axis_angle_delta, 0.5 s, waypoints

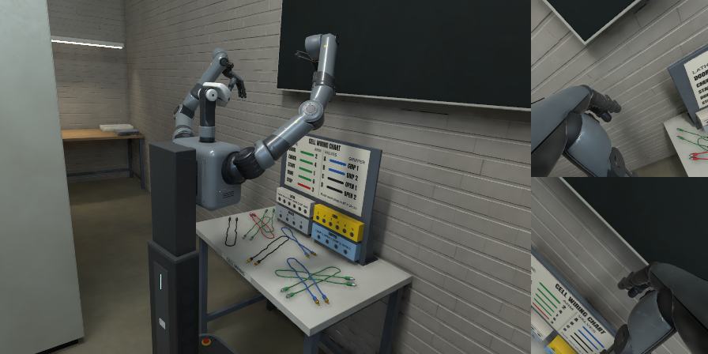R 552 -178 775, 0 0 -100, 100 0 0, 96, tips 17 -13 122, 29 106 123, 6 107 125, -18 107 121. L 501 341 729, 0 0 -100, -100 0 0, 96, tips 17 13 122, 29 -106 123, 6 -104 125, -18 -106 121. Base. Camera -752 -1060 807, 71 65 -27, 69 -73 6

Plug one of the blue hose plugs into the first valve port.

right position: 0.0 0.1 0.0
left position: 0.0 0.0 0.0; gripper: 7.1; index: 0.0 0.1 0.0; middle: 0.0 5.9 -4.6; ring: 0.5 6.7 -5.0
base: 0.0 0.0 0.0
